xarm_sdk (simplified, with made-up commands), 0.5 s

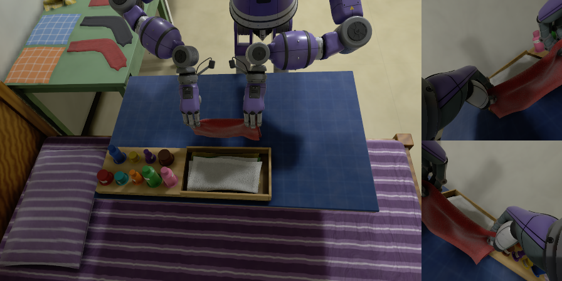R 485 -227 143, 14 1 -99, 99 5 15, 1, tips 15 44 122, 18 60 125, 4 60 125, -13 54 122. L 487 -42 144, 14 0 -99, -99 6 -14, 0, tips 17 -45 122, 22 -60 125, 4 -58 125, -12 -54 122. Base. Camera 1058 -14 992, -50 -16 -85, -8 99 -13
right.set_servo_cartesian([484.6, -226.5, 143.4, 171.6, -0.1, 92.8])
right.set_gripper_position(11)
right.move_thumb(15.4, 43.5, 121.5)
right.move_index(17.7, 59.6, 125.2)
right.move_middle(4.3, 59.9, 124.9)
right.move_ring(-12.7, 54.0, 121.9)
left.set_servo_cartesian([486.6, -42.4, 143.7, -171.8, 0.2, -93.3])
left.set_gripper_position(0)
left.move_thumb(16.8, -45.4, 121.7)
left.move_index(22.4, -59.9, 125.5)
left.move_middle(4.4, -58.2, 124.8)
left.move_ring(-12.3, -53.7, 121.9)
base.move(0.0, 0.0, 0.0)

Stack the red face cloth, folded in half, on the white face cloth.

right.set_servo_cartesian([518.8, -228.6, 123.7, 172.2, 0.3, 92.8])
right.set_gripper_position(0)
right.move_thumb(18.9, 65.2, 110.2)
right.move_index(19.4, 40.3, 117.3)
right.move_middle(4.3, 51.6, 121.5)
right.move_ring(-12.6, 54.5, 121.7)
left.set_servo_cartesian([518.9, -43.7, 123.3, -172.2, -0.1, -93.3])
left.set_gripper_position(4)
left.move_thumb(18.6, -68.4, 109.6)
left.move_index(20.2, -41.5, 118.1)
left.move_middle(4.7, -50.6, 121.4)
base.move(0.0, -0.1, 0.0)
